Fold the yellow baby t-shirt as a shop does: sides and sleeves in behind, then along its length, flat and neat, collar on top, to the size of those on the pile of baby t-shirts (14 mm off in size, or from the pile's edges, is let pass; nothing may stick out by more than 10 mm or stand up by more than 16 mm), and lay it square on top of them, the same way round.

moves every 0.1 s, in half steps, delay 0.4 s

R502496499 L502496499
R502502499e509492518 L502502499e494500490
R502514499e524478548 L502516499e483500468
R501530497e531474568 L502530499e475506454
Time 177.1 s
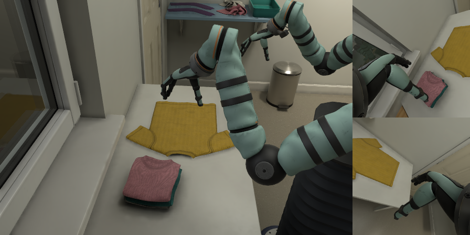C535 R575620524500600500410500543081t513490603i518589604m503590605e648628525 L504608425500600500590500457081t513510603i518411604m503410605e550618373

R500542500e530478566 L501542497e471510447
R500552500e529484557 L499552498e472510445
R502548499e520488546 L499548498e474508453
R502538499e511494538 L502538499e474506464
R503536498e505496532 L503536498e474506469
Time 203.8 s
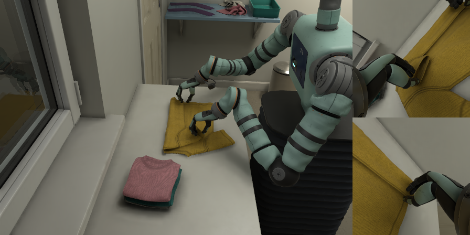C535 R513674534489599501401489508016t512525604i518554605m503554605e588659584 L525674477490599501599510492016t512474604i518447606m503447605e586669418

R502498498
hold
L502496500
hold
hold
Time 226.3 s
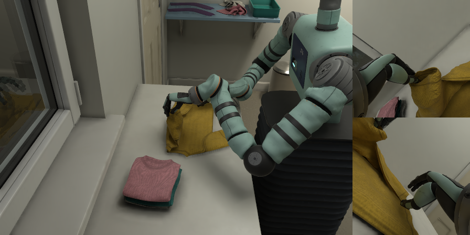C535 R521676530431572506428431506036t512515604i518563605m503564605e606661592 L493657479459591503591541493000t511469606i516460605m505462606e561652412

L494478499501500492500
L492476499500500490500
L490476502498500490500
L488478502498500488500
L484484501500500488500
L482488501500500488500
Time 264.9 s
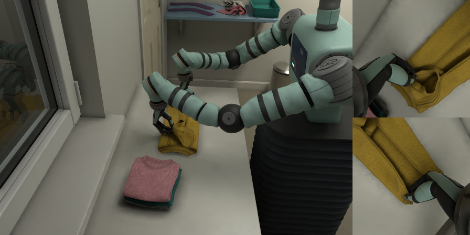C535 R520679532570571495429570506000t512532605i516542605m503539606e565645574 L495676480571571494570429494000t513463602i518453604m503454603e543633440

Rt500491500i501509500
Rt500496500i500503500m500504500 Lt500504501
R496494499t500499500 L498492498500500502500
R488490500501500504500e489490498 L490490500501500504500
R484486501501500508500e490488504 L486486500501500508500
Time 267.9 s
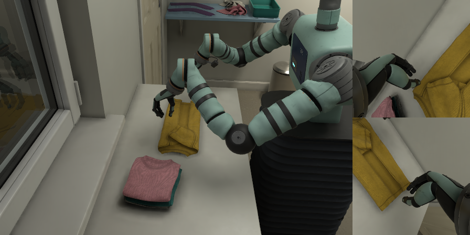C535 R517661537511599507402511486020t512523604i518556605m503555605e578649588 L491659484511599491595487471020t513477605i518445605m503445605e547641425

R514502500503474506500t500499500i500501500m500501500 L507502537497526507500i500499500
R512502500505474505500 L508502537497526507500
R510502500505474505500i500501500e517508505 L508502537497526507500m500499500
R510504500503474506500e519510505 L508502537497526507500
R510504498501476508500 L508502537499528504500
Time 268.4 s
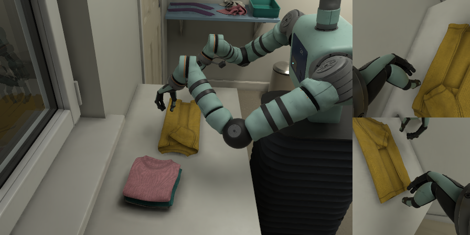C535 R520662538504599513407508464022t512522604i518557605m503557605e582650592 L492660494504599486587490451023t512478605i518443605m503443605e546639430

R510504498503476508500 L508502537499528506500
R508502499503474508500 L507502537499528506500
R508504499501472508500 L508504537499528506500
R508504499501472508500 L509504539499530508500
R508506497501472508500 L509506539499530508500
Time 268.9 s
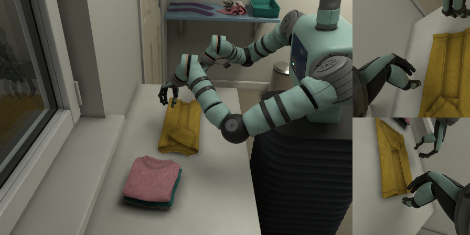C535 R522664538494599516418504443023t512522604i518558605m503557605e588652594 L493661504494598483572492431024t512479605i518443605m503442605e545638434

R508506497501472508500 L509506539499532508500
R506506497501472508500 L509506539501532508500
R505508495501472508500e514506502 L508508537501532508500
R505508495499472508500e514508502 L508510537501532508500
R506508497499472508500e515504504 L508510535501532508500
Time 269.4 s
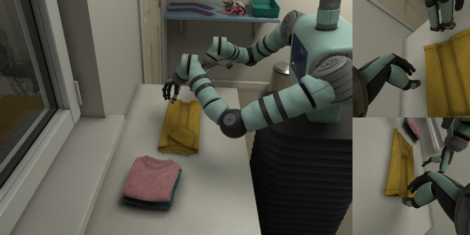C535 R523666538482597515435500424023t512522604i518558605m503557605e593652597 L494664516483597485550495414024t512479605i518443605m503442605e545637439

R506508497499474508500e511502502 L507508531503528506500
R505508495499476506500e508502501 L509508531503526506500
R505510495499478504500 L509512527501524506500
R503508495499482504500 L506510523501522504500
R501508496499484504500 L505510519503518504500
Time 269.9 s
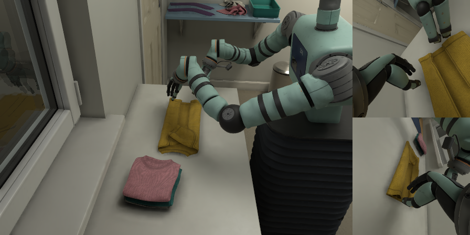C535 R524669537472595509458496409023t512522604i518558605m503557605e597653598 L496667527472596492522498402024t512479605i518443605m503442605e545636444

R501508496499486504500 L505510517503516504500
R503508495498488502500 L505512515500514502500
R503508493498490502500 L504512513500512502500
R501510496500490502500 L504512511500510502500
R501510496500492500500 L504512510500510502500
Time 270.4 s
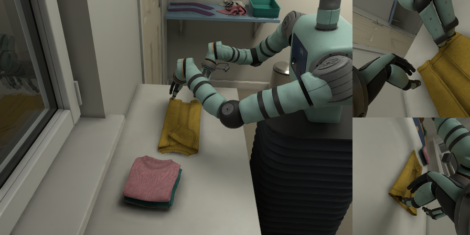C535 R524672537466594501476493403023t512522604i518558605m503557605e599654599 L497670534467594500502500400024t512479605i518443605m503442605e546636449

R501510494500494500500 L503514508500508500500
R501510494500494502500 L503514506500506500500
hold
hold
L504496497
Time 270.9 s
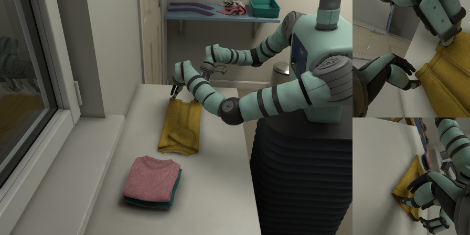C535 R524676535465594497485492401023t512522604i518558605m503557605e599655598 L497675538466594503490500400024t512479605i518443605m503442605e547636453

hold
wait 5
R502506500494500501500 L502504500
R502514502490500502500 L502512502
R502514502 L502514500
R502512500 L502512498
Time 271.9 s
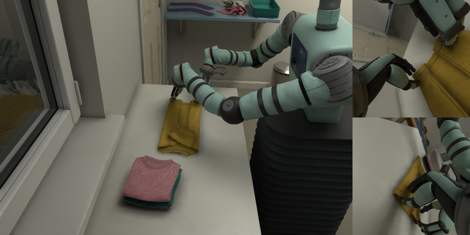C535 R524676535465593497487492401023t512522604i518558605m503557605e599655598 L498677539466594504489500401024t512479605i518443605m503442605e547636453

R502512498 L502510498
R502510498 L502508498
R502506498 L502506498
R502504498 L504504497
R504502497
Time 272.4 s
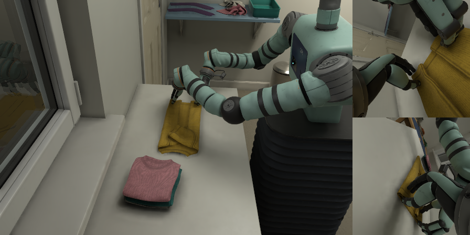C535 R524680535464593493487487402023t512522604i518558605m503557605e602657596 L498680539466594504489500401024t512479605i518443605m503442605e548637455

R502502498t501501500i500498500m500498500 L502500498t501499500i500502500m500502500
R501502496t502506499i500496499 L501500496t502493499i500503500
R501502494t502513497i500492498m500496499 L501500494t502487497i500507499m500504499
R501500494502500498500t503519494i500489497m500495498 L501500494t503480494i499511497m500506498
R499500494i500490497m500495498 L501500494502500500500t503483494i499511497m500506498
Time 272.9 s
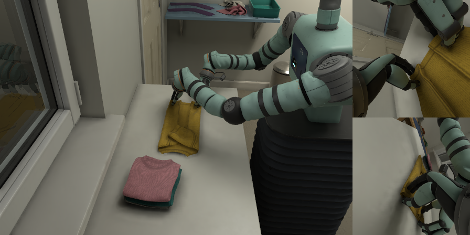C535 R524682535464593493487487402023t511522604i517557605m503557605e603658596 L498682539466594504489500401023t511478605i518443605m503442605e549637455

R499500494504500499500t501510497m500496499 L501498494m500505498
R501498494i500494498 L501498492502500500500t501493498i500506498m500503499
R501498494504500499500i500493499m501497500e494506491 L501498492t501492497i500507497m500503499
R501498492506500499500t501508497i500493498m501496499 L501498492504500499500t502491496i500508497m500503499
Rt501509497i500492498 Li500509497m500504499
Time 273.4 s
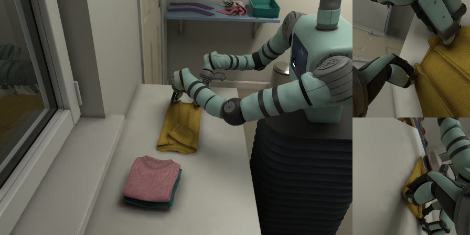C535 R524682534465593494487489402003t513535601i517550603m503551603e602658595 L498682538466594505489501401003t513464601i517450604m503449604e549638454

R501498494504500499500m500496499 L501496494
R501498496504500499500t501510496 L501496496502500500500t502491497
Rt501511496i499492497m500496499
R502500498m500496498 Lt501490496
Li499510497m501504499
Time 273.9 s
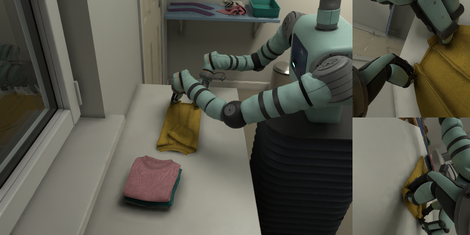C535 R524682533465594497487492401002t513535602i518548604m504550604e600658594 L498682537467594506489503401002t513464601i517450604m503450604e549639452

Rt502512495i499491497m500495498 Lt501490496
hold
Ri500491497 Lt502489496
Li500510496m500504498
hold
R500494498 L502492498t502488495
R502486500500500500500 L502484498498500502500
R502480500498500500500 L502478498496500503500i500511496
R502476498t501507498i499494498m500498499 L502474498496500501500
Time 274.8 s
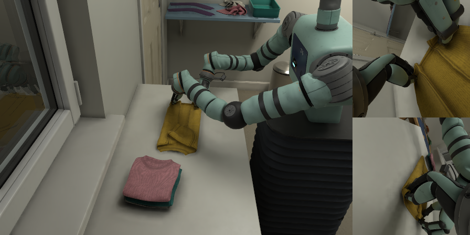C535 R524682533465594498487493401001t513535602i518548604m504548604e600658594 L498682537467594507489504401001t513464602i517450605m504451604e549639451

R502470498498500502500t500503499i499497499m500499500 L502470500494500501500
R502468498498500500500 L502466500494500501500
R502468500496500501500 L502464498494500501500
R502466498 L502464498494500499500
R501464496498500500500 L502466498492500499500
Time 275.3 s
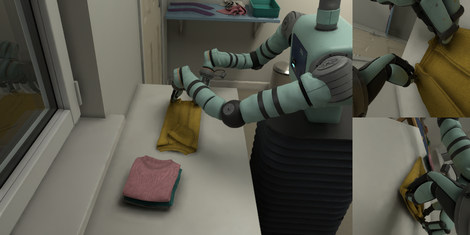C535 R524677533465594497487492401002t513534603i517549604m504549604e598656596 L497677537466594504489500401001t513464602i518450605m504451604e547637451

R501464496496500501500 L501466496492500501500m500504499
R501466494 L503466493494500501500
R501468492498500500500e486494498 L503468493494500501500
R501472492498500500500 L501472492492500501500m500504498
R501474492 L501474492492500501500
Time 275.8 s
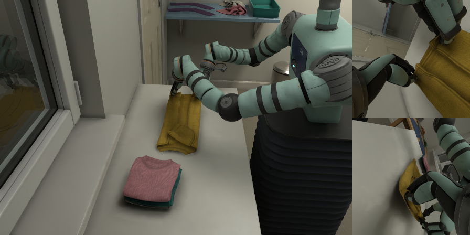C535 R524669533464593494487489402002t513534603i517549604m504549605e596653599 L497668537465594497489493401001t513464602i518450605m504451604e544632453

R501478492498500500500 L501480492
R503482493 L501484494496500501500
L501488496
R502494498
hold
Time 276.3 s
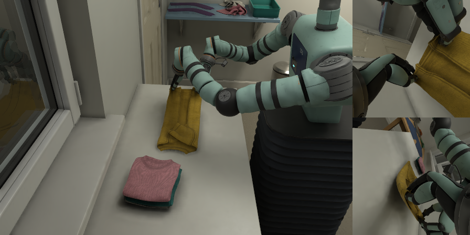C535 R524661531464593492486486402002t513534603i517549604m504549605e592651599 L497662535465593492489487401001t514464602i518450605m503452604e542627453

hold
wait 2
R501492492 L503492491
R500486486502500500500 L502486486
R499482480504500499500 L499482480
R500480478506500499500 L498480478502500498500
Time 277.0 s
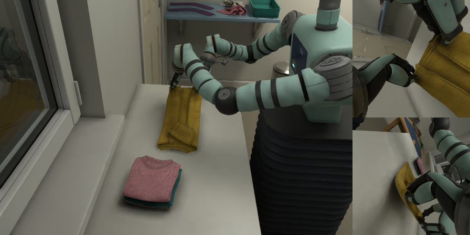C535 R524661530464593492486486402002t513534603i517549604m504549605e592650599 L497661535464593491489486402001t514464602i518450605m503452604e542626453

R500478476 L498478476
R499478474504498499500 L499478474502500500500
R499478472508498499500 L499478472502500500500
R498478468508500501500 L498478468504500497500
R496482464508500501500e461490472 L496480464504500497500
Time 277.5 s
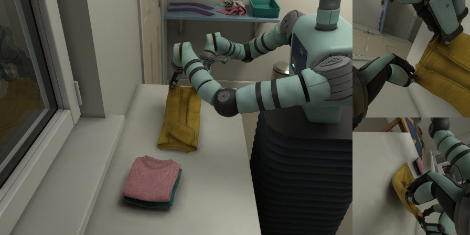C535 R523657526465593495486490402002t513534603i517549604m504549605e586647598 L496657530465593491489487402001t514464602i518450605m503452604e540626449

R495484460508500499500 L497482462504500497500
R496484456510500498500 L497484458506500497500
R496484454512500498500 L496486454508500497500
R496484452512500498500 L495486450511500496500
R497486450514500500500 L495488448513500496500
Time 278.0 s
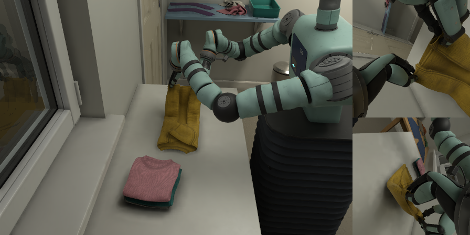C535 R522652516466594503487498401002t513534603i517549604m504549605e575643593 L495652520467594495489491401001t514464602i518450605m503452604e539626440

R497490448514500500500 L493490448513500496500
R495492448514500498500e458478444 L493492446515500495500
R495496448516500497500e461478442 L495496448515500495500
R495500448518500499500e463476441 L495502448515502495500
R495504450518500501500t501505499i500495499 L495506448515502493500
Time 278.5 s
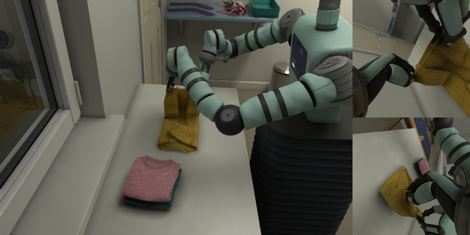C535 R520649505467593514487510401002t513534603i517549604m504549605e562636582 L493649509470595504488501401001t514464602i518450605m503452604e541629427

R495510450518500499500i500496499 L493510450517502493500
R496512452518498499500 L494512452517502493500
R498514454518498501500t501507497i500495498m500497499 L496514452517502493500
R499514458518500501500t501509497i500493498 L496516456517502495500
R497516460518500499500t501511496i500492497m500496499 L497518460515502495500
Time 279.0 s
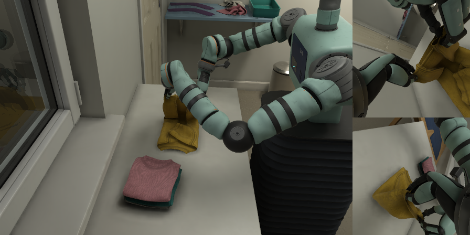C535 R518651491469590530487527405002t513534603i517548605m504549604e552629566 L491651495476595520488517402001t514464602i518450605m503452604e546635416

R497520462518498499500t501513495i500491497 L495520462515502493500
R498522464516498501500t501512496i499492497 L496522464515500493500
R498524468514500502500t501513495i499491497m500495498 L498524468515500495500
R499524472514500500500t502515494i499489496 L499524472513502496500
R500522476514498498500 L498524478512502498500
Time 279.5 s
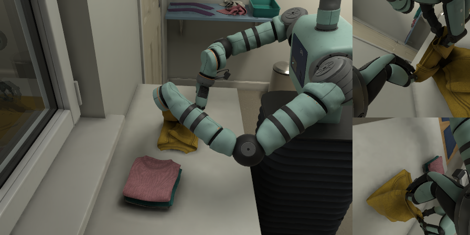C535 R516657479469583547488545412000t513534603i518547605m503547605e548624549 L490657482482591536487535407000t513464602i518450605m503452604e552641410

R501520482510498500500t502516493m501495498 L499522482508500499500
R502518486508500501500 L501518484506500499500
R502516487508500499500t501511496i499492497m500497499 L502516487506500499500
R500514490506500499500t501506498i500496498m500498499 L500514490506500499500
R501514492506500499500 L501514492506500499500
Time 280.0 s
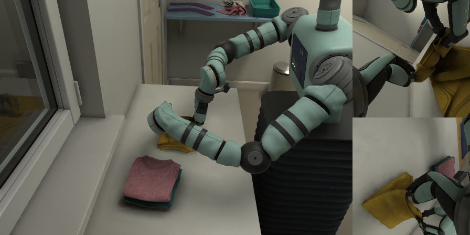C535 R515663472469577556489556418000t513534604i518547605m503546604e549623536 L489663476485587546488545411000t513464602i518450605m503452604e556645408

R501512494e501490482 L501510494
R501508496502500502500e498486488 L501508496502500500500
Ri499495499
R504498499500500500500
hold
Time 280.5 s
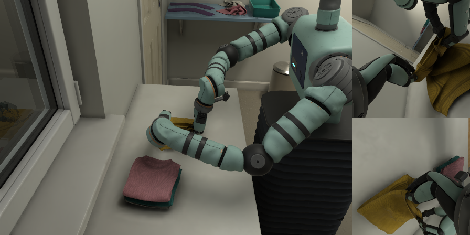C535 R515668469471574561490561421001t513534604i518548605m504546605e551622530 L488668473486585551488550414000t513464602i518450605m503452604e558647409

hold
hold
hold
R503496504 L503496504
R503496506
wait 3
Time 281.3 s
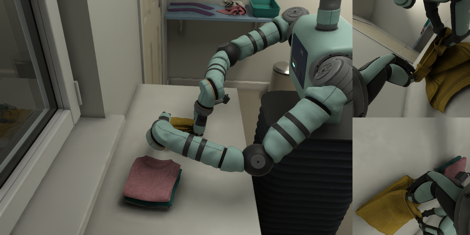C535 R515669469470573562489562422001t513534604i517547605m504546605e550621529 L488669472486585551488550414000t513464602i518450605m503452604e558647409

R502500498 L502500498
R501502494502500500500e500490488 L501502496502500502500
R503504491e500484486 L501504492
R503506491e502488486 L502506489502500500500
R500506490e503490483 L502506487504500499500
R502508489500500500500e504492479 L502510487
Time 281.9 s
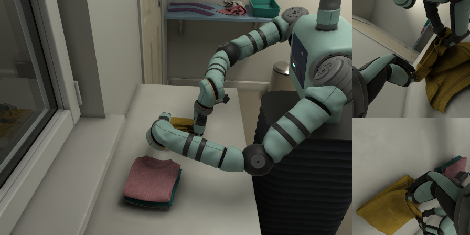C535 R515669468471573562489562422001t513534604i517547605m504546605e550620528 L488669472486585551488550414000t513464602i518450605m503452604e558648409

R502510489502500500500e506494477 L500510490502500500500
R500510490e506494477 L500510490504500499500
R501510492502500500500e506494479 L501510492504500499500
R501508494e507494481 L501508494504500499500
R501506496e505494485 L503506495
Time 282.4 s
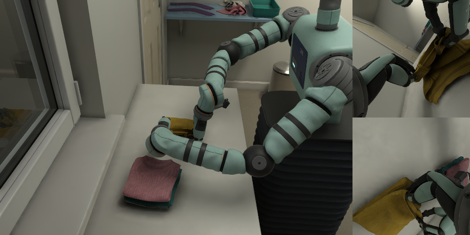C535 R515672465471572563489563423001t513534604i517547605m504546605e551617523 L488672469486583554488553416000t513464602i518450605m503452604e559648409

R503504495e504494487 L504504497
R502502500 L502502500
hold
hold
hold
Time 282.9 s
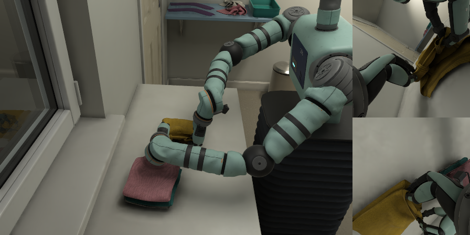C535 R514675463471571564490564424001t513534604i517547605m504546605e552615519 L488675466487581557489556418000t513463602i518450605m503452604e559649409

L502496502502500500500
R504496501502500500500t500503499i500498499m500501500 Lt501494497i499508497m500502499
Rt500496500i500503500m500505501 Lt500504501i499501499m500497500
Rt500492500i500506500m500507500 Lt499511502i500497500m500495501
Rt500491500i500507500m500506500 Lt499512502i500496500m500494501
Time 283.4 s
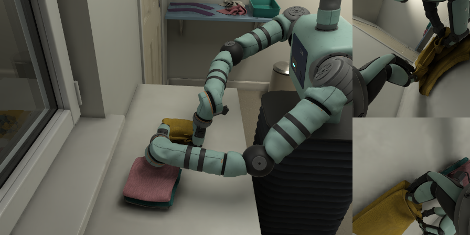C535 R514676463471571564490564424001t513534604i517547605m504546605e552615519 L487676466487581557489556418000t513463602i518450605m503452604e559649409

Rt500493501 Lt500510502i500495501
Rt500497500i500502500 Lt500504501i500498501m500498501
Rt500499500
hold
hold
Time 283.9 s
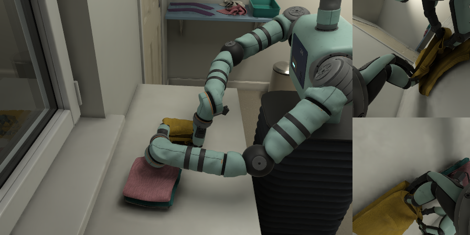C535 R514676462471571565490565424016t513525604i517554605m504554605e553615519 L487676466487581557489556418016t512475604i518446605m503446605e559649410

hold
Rt500504499i500497499m500499499
R502496502498500502500t501509498i500495499m500497499 L504494499
R502492498494500501500t501511497i500493498m500497499 L503492495
R503488493488500502500e492490510 L502488489
R504484489484500503500t500504499i500498499m500498500e488484514 L502486486
R504482485482500503500t500499501i500501501e489484516 L502484486
R504478485480500501500t499496502i500502501m500500501e487480520 L504480485496500501500
R506476487478498502500e486476525 L504476485490500502500
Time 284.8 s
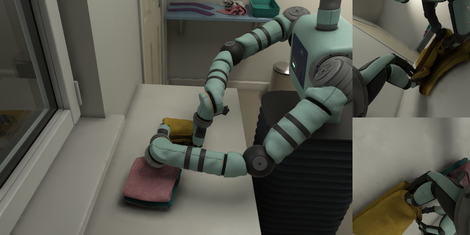C535 R514675461470573561489561422003t514534602i517548603m504551604e552614520 L488675465487581557489556418018t513476605i518446606m503445606e559649409

R507472491476500502500t500497501e485482531 L504472487486500502500
R507468493476500504500t500493501i500505501m500503500 L505468491484500503500
R510466496476500504500 L506464497478500504500
R509464503478500502500 L506462501474500502500
R510462508478500502500 L507460507470500503500
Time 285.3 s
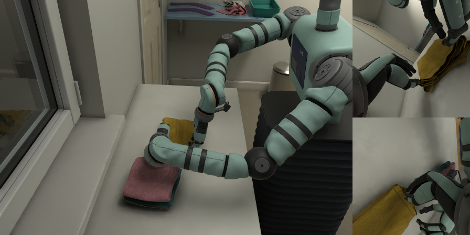C535 R515670457468582548488547412006t513531603i517550604m504551605e548608527 L488671461486583553489552415018t513476605i518446606m503445606e559646404

R510462510478500504500 L506462511472500505500
R508476509486500502500 L504474510482500503500
R503492506 L503488504
hold
hold
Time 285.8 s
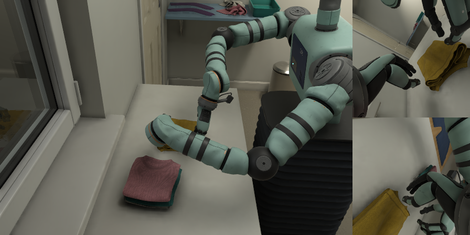C535 R517662456466589529487526404016t513525604i517554605m504554605e544607539 L488662460483593533487531406018t513476605i518446606m503445606e556639398

hold
R502496502
L503496506
hold
hold
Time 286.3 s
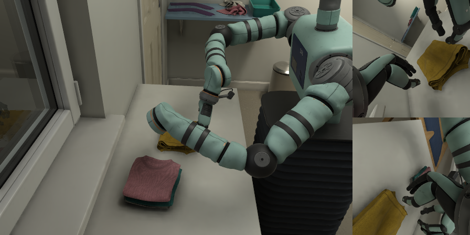C535 R517660456465590526487523404017t513525604i517554605m504554605e544607540 L488660460483594528487526404018t513476605i518446606m503445606e556638398

hold
R502496514494500499500t500499500m500501500 L504496511494500501500i500499500
R502498526488500500500t500498500i500502500m500502500 L504496524486500502500t500501500i500498500m500499500
R504498536484500501500 L504496534483498505500
R503498540482500499500t500497500i500503500m500503500 L505496540481498505500t500502500m500498500
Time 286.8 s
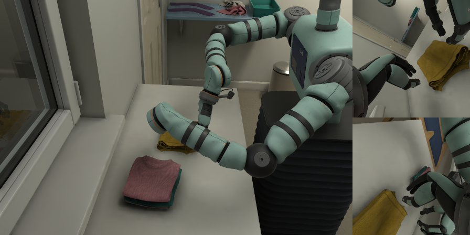C535 R517660456465590526487523404017t513525604i517554605m504554605e544607540 L489660461483594528487526404018t513476605i518446606m503445606e556638398

R504502546480500499500 L506498544476500504500t500503500i500498500m500498500
R503504550478498500500t500497500i500503500m500503500 L506500548474500504500t500502500
R503506554475498498500i500502500 L505500552473498507500t500503500i500497500m500497500
R504508558473500499500t500497500i500503500m500503500 L506500556471498507500t500501500i500499500m500498500
R502510560473498499500 L508502559471500507500t500503500i500497500m500497500
